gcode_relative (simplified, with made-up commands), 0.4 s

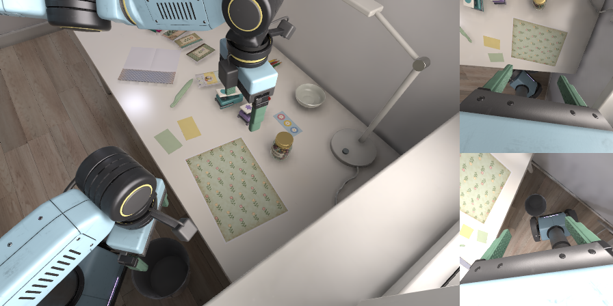R 449 120 244, 0 0 -100, 0 -100 0, 110. L 570 364 352, 0 1 -100, 60 -80 -1, 92. Camera 597 0 758, -6 53 -85, 98 18 4

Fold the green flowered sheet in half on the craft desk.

T1 G91 G1 X0.4 Y0.0 Z-39.6
T2 G91 G1 X0.3 Y0.3 Z-39.5
